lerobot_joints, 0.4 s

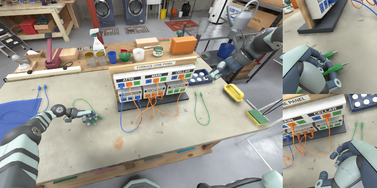R joints 167 43 4 92 35 -60 13, 462 -332 351, -19 80 -57, 59 -37 -72, 20, tips 14 17 91, 14 62 92, 5 37 62, -8 34 55. L joints 78 28 12 33 -64 -47 -16, 526 231 4, -41 -37 -83, -68 74 1, 2, tips 15 -28 90, 16 -48 92, 5 -38 53, -8 -35 48. Torso joints 826. Base. Head -8 49. Camera 133 -12 677, 65 -10 -75, -15 -99 0
{"right_j1.pos": 166.8, "right_j2.pos": 43.3, "right_j3.pos": 4.0, "right_j4.pos": 91.9, "right_j5.pos": 34.6, "right_j6.pos": -60.1, "right_j7.pos": 13.3, "right_grip.pos": 24, "right_thumb_x.pos": 13.6, "right_thumb_y.pos": 17.1, "right_thumb_z.pos": 90.5, "right_index_x.pos": 13.5, "right_index_y.pos": 62.2, "right_index_z.pos": 91.8, "right_middle_x.pos": 5.2, "right_middle_y.pos": 36.7, "right_middle_z.pos": 62.2, "right_ring_x.pos": -8.5, "right_ring_y.pos": 33.6, "right_ring_z.pos": 55.5, "left_j1.pos": 77.8, "left_j2.pos": 27.9, "left_j3.pos": 11.9, "left_j4.pos": 33.5, "left_j5.pos": -63.6, "left_j6.pos": -47.2, "left_j7.pos": -16.0, "left_grip.pos": 3, "left_thumb_x.pos": 14.8, "left_thumb_y.pos": -27.9, "left_thumb_z.pos": 90.0, "left_index_x.pos": 15.8, "left_index_y.pos": -48.2, "left_index_z.pos": 91.6, "left_middle_x.pos": 5.3, "left_middle_y.pos": -37.6, "left_middle_z.pos": 53.2, "left_ring_x.pos": -8.4, "left_ring_y.pos": -35.0, "left_ring_z.pos": 47.5, "t1.pos": 826.0, "forward.pos": 0.0, "left.pos": 0.0, "turn_left.pos": 0.0, "pan.pos": -8.4, "tilt.pos": 48.7}

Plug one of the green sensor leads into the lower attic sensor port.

{"right_j1.pos": 166.8, "right_j2.pos": 43.3, "right_j3.pos": 4.0, "right_j4.pos": 91.9, "right_j5.pos": 34.6, "right_j6.pos": -60.1, "right_j7.pos": 13.2, "right_grip.pos": 25, "right_thumb_x.pos": 13.5, "right_thumb_y.pos": 17.0, "right_thumb_z.pos": 90.5, "right_index_x.pos": 13.2, "right_index_y.pos": 62.2, "right_index_z.pos": 91.7, "right_middle_x.pos": 5.2, "right_middle_y.pos": 36.7, "right_middle_z.pos": 62.3, "right_ring_x.pos": -8.5, "right_ring_y.pos": 33.5, "right_ring_z.pos": 56.2, "left_j1.pos": 80.7, "left_j2.pos": 27.8, "left_j3.pos": 8.3, "left_j4.pos": 36.2, "left_j5.pos": -65.2, "left_j6.pos": -45.1, "left_j7.pos": -14.9, "left_grip.pos": 0, "left_thumb_x.pos": 15.2, "left_thumb_y.pos": -32.1, "left_thumb_z.pos": 88.6, "left_index_x.pos": 16.0, "left_index_y.pos": -44.1, "left_index_z.pos": 89.5, "left_middle_x.pos": 5.3, "left_middle_y.pos": -37.7, "left_middle_z.pos": 53.0, "left_ring_x.pos": -8.4, "left_ring_y.pos": -36.3, "left_ring_z.pos": 47.3, "t1.pos": 826.1, "forward.pos": 0.0, "left.pos": 0.0, "turn_left.pos": 0.0, "pan.pos": -8.4, "tilt.pos": 48.7}
